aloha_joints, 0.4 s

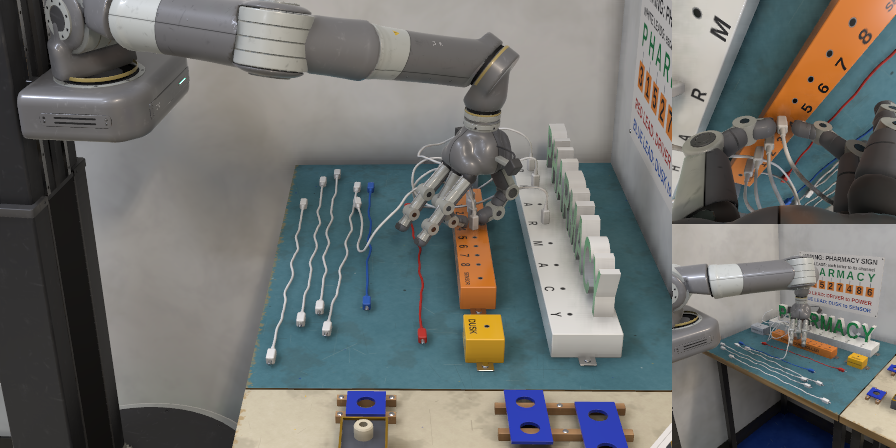R joints 34 86 72 84 125 -91 37, 665 68 851, -6 -2 -100, -79 -61 6, 18, tips 0 -22 158, 30 118 162, 0 20 160, -30 118 163. Torso joints 838. Base. Camera 768 -1593 1660, -18 88 -44, 98 18 -3
[0.586, 1.503, 1.264, 1.459, 2.180, -1.587, 0.651, 0.12, 0.000, -0.022, 0.158, 0.030, 0.118, 0.162, 0.000, 0.020, 0.160, -0.030, 0.118, 0.163, 0.838, 0.000, 0.000, 0.000]

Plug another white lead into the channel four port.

[0.586, 1.504, 1.264, 1.460, 2.179, -1.586, 0.651, 0.13, 0.000, -0.023, 0.158, 0.030, 0.125, 0.156, 0.000, 0.021, 0.160, -0.030, 0.124, 0.157, 0.838, 0.000, 0.000, 0.000]
